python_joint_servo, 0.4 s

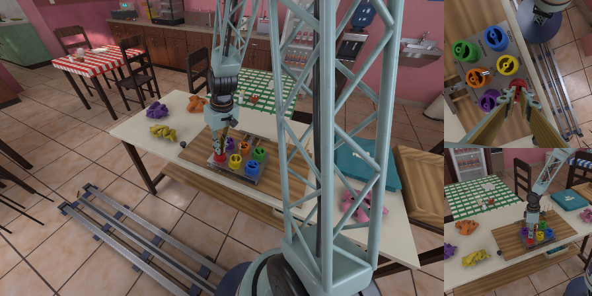R joints 4 25 130 2 22 -16, 600 -32 122, 5 1 -100, -18 98 0, 13. Torso joints 67. Base. Head -22 44. Camera 55 179 700, 66 -27 -70, -38 -93 0
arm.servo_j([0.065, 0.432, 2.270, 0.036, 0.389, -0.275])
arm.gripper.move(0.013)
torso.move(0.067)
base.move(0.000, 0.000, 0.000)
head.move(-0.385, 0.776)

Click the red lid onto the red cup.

arm.servo_j([0.058, 0.468, 2.240, 0.006, 0.434, -0.241])
arm.gripper.move(0.001)
head.move(-0.384, 0.777)
